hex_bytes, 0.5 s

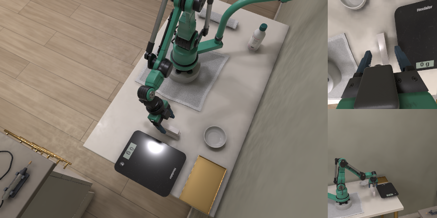R 8 770 268, 35 92 -19, -48 0 -88, 54. Camera 864, 0 92 38, 100 0 0

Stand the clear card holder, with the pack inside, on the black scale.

7F080585880681B7E64A1
